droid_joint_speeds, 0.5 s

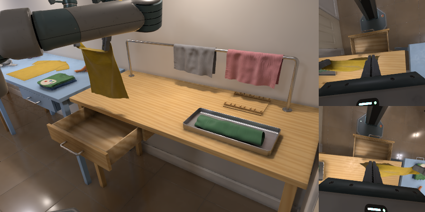R joints 90 31 -76 99 107 -99 72, 559 -95 1162, -20 17 -96, 2 98 17, 2. L joints 120 30 -121 100 -49 70 -125, 557 117 1160, -21 -18 -96, -4 98 -18, 2. Torso joints 806. Base. Camera -125 -929 1419, 68 55 -48, 60 -80 -8

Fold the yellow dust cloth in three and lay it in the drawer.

[-0.17, 0.13, -0.05, 0.35, -0.13, 0.16, 0.17, 0.97, -0.07, 0.01, -0.10, 0.31, -0.18, -0.29, 0.20, 0.97, 0.000, 0.000, 0.000, 0.000]
